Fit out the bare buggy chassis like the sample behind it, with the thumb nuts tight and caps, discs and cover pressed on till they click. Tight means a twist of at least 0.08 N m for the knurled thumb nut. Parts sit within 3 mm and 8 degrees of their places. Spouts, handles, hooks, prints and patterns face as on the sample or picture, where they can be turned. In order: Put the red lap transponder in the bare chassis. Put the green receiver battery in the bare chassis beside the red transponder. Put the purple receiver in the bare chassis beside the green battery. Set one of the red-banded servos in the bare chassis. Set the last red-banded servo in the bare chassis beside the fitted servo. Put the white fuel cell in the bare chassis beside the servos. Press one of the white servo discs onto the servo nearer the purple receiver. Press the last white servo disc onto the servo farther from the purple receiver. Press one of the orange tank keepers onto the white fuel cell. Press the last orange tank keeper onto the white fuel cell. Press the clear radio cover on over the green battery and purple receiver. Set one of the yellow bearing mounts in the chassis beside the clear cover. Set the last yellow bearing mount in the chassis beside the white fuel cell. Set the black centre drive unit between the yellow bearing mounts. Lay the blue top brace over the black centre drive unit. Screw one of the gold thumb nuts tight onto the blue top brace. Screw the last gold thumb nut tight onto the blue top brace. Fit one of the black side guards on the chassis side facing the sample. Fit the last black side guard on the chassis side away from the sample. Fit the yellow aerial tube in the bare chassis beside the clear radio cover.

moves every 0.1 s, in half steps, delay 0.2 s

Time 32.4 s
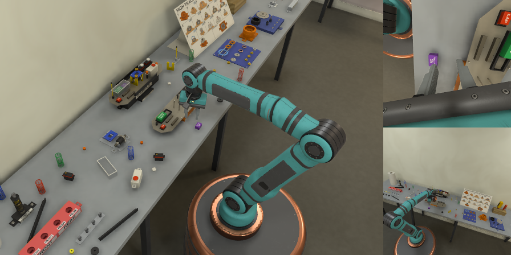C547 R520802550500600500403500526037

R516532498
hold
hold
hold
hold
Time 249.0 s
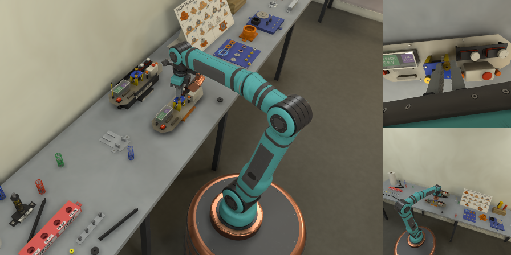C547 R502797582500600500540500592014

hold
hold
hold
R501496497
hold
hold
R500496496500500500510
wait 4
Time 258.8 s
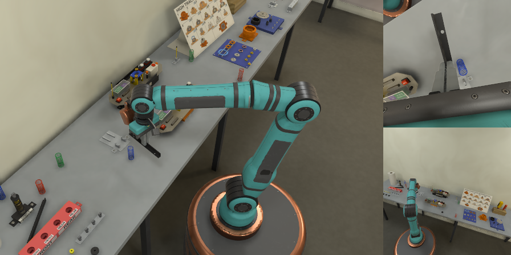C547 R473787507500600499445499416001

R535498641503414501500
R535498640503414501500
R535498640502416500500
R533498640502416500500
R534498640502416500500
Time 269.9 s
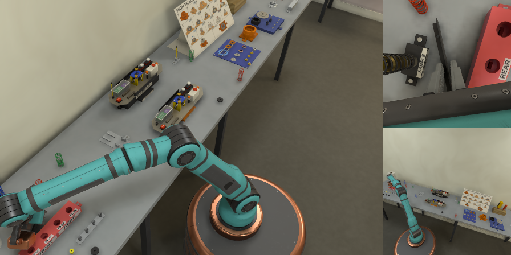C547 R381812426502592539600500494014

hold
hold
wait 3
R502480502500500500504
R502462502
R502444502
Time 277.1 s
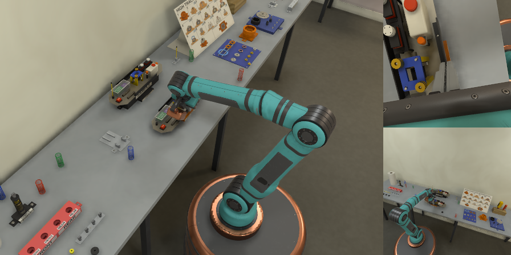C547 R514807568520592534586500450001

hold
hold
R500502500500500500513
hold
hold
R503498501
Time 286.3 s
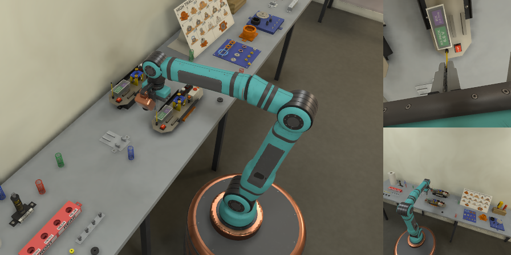C547 R479786545500600499586500450004

hold
hold
R503502501
hold
hold
R500508500
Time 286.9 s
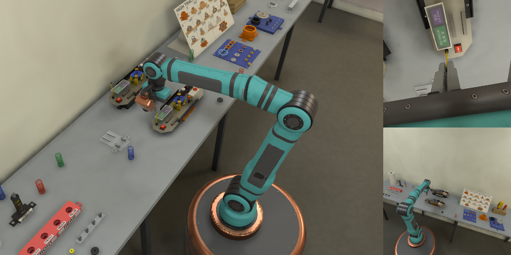C547 R479787545499600498586500450004

R500516500500500500500
R502524499
R502528499
R502530499
R502534499
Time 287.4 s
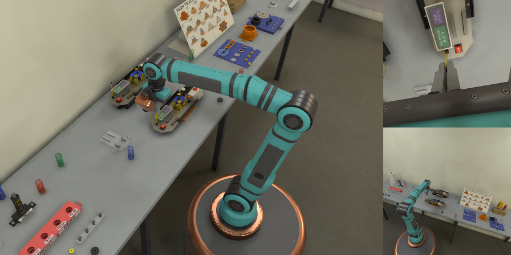C547 R479789545499600498586500450004

R502534499
R503534501
R503536501
hold
R500520500
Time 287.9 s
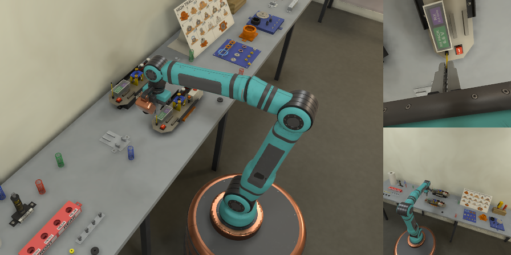C547 R479791545499600498586500450004

R500508500
R502498499
R502490499
hold
R502488499
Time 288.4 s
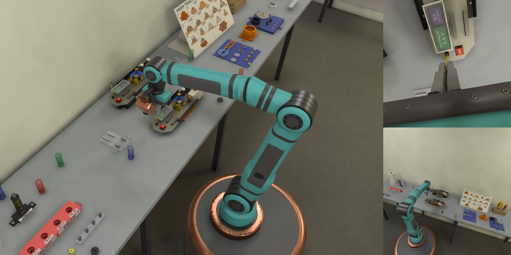C547 R479792545500600498586499450004

hold
hold
hold
hold
R502492499500500500516
hold
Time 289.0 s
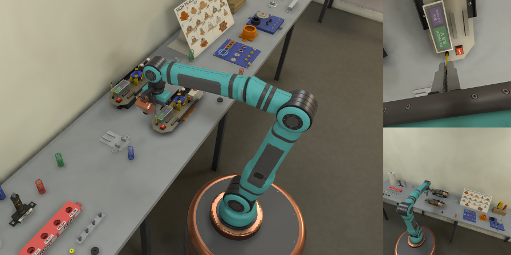C547 R479792545499600498586499450004

hold
hold
hold
hold
R503484501
R503468501
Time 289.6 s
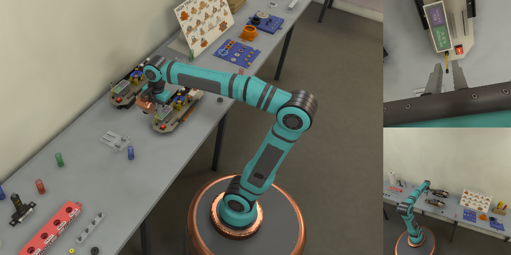C547 R479791545500600498586499450020

R502456499
R502454499
R502468499
hold
hold
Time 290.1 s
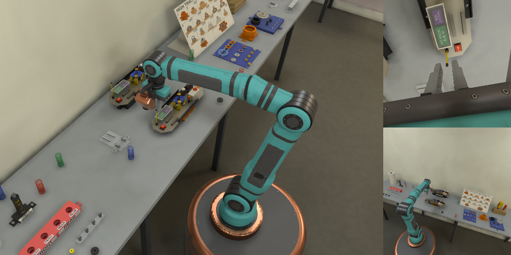C547 R479784545500600498586499450020

R502498499500500500480
R502498499
hold
hold
hold
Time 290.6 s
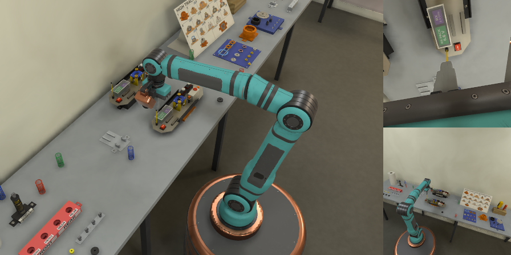C547 R479783545500600498586499450000

R502504499
R502510499
R502516499
R502518499
R502518499
R502522499
R502528499
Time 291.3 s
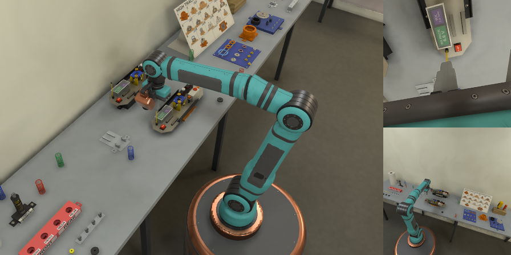C547 R479785545499600498586499450000

R503530501
R503532501
R500530500
R500524500
R500516500
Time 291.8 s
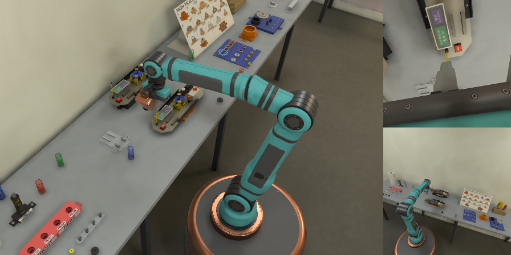C547 R479786545499600498586500450000

R500508500
R500502500
hold
R502500499
hold
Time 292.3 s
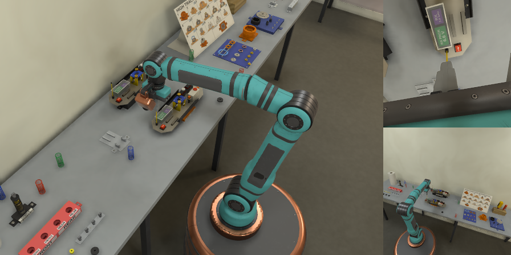C547 R479786545500600498586499450000

hold
R505484501
R512466509
R529442527
R549428548503500501540
R564422562503500501540
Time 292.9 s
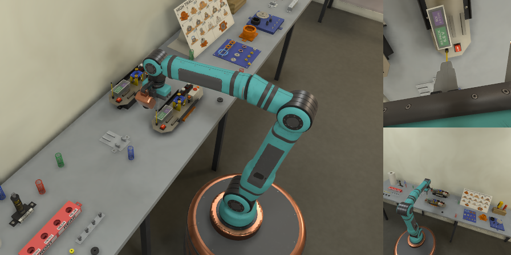C547 R480781547500600498586499450000

R570424568504500500540
R562438559503500498536
R547452545
R528472525
R514486513
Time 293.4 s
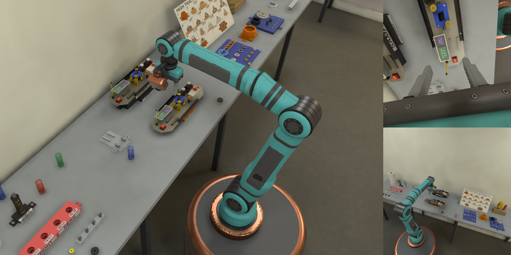C547 R492768559499600500586500450059

R506494503
hold
hold
hold
hold
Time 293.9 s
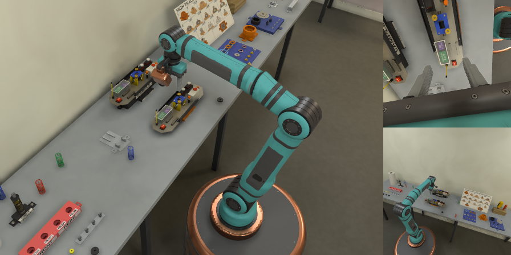C547 R494766561500600500586500450059

hold
hold
hold
hold
hold
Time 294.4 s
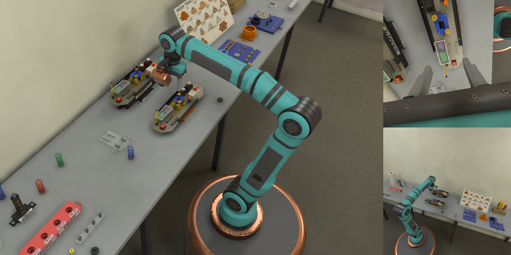C547 R494766561500600500586500450059

done
